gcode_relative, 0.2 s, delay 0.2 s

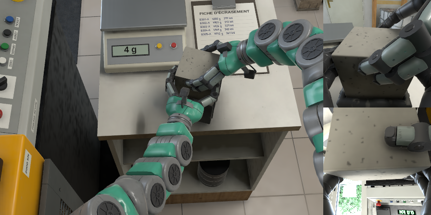R 772 -154 1054, 42 58 -70, -81 59 1, 94, tips 0 -56 145, 12 55 147, -12 55 147. L 753 -139 1041, 79 -58 -18, -59 -81 -1, 94, tips 0 55 146, 12 -56 146, -12 -56 147. Camera 228 106 1943, 46 -13 -88, -32 -95 -3

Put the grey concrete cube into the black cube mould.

T1 G91 G1 X-0.5 Y-0.5 Z-12.2 A0.0 B0.0 C0.0 S79.2
T2 G91 G1 X-0.1 Y-1.2 Z-13.1 A0.0 B0.0 C0.0 S79.0
